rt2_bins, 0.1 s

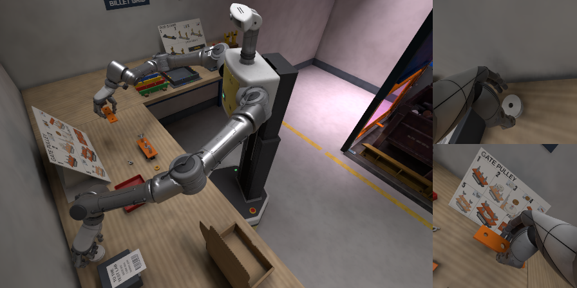R 722 -143 193, 0 0 -100, 93 36 0, 32, tips 14 25 134, 26 73 135, 7 73 136, -12 46 60. L 789 482 48, 0 0 -100, -54 -84 0, 66, tips 12 -10 134, 26 -91 135, 7 -92 135, -11 -43 71. Base. Camera 460 879 938, -22 -66 -72, -96 27 4

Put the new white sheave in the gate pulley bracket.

0 128 128 128 128 128 128 213 128 128 128 128 128 128 128 128 128 128 128 128 128 129 121 128 128 128 94 128 128 128 128 128 128 128 128 128 128 128 128 128 128 128
